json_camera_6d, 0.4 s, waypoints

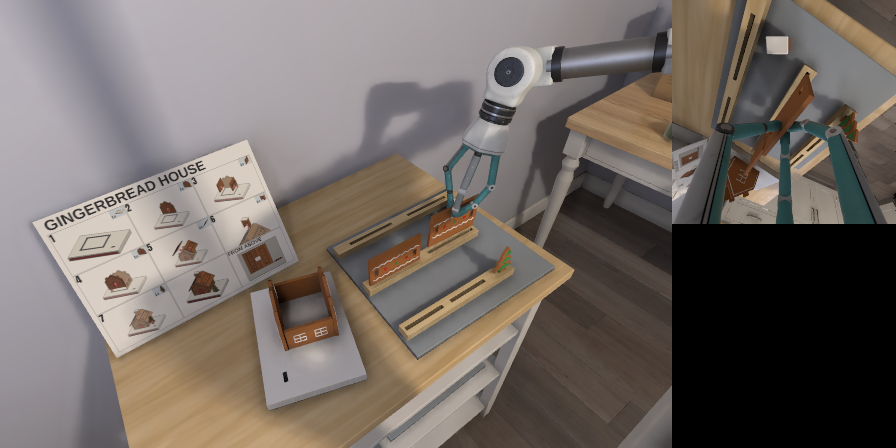R 255 -27 829, -19 82 54, 52 55 -66, 0, tips 0 -9 198, 3 4 199, -3 4 198. Base. Camera 691, -9 -72 -68
{"arm": {"position": [0.255, -0.027, 0.829], "rotation": [0.837, -0.157, 0.525, 0.515, 0.551, -0.656], "gripper": 0.000, "thumb": [0.000, -0.009, 0.198], "index": [0.003, 0.004, 0.199], "middle": [-0.003, 0.004, 0.198]}, "base": [0.000, 0.000, 0.000]}

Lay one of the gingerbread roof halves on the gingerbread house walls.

{"arm": {"position": [0.233, -0.077, 0.775], "rotation": [0.560, -0.457, 0.691, 0.794, 0.533, -0.291], "gripper": 0.063, "thumb": [0.000, 0.025, 0.181], "index": [-0.039, -0.022, 0.169], "middle": [0.038, -0.023, 0.169]}, "base": [0.000, 0.000, 0.000]}
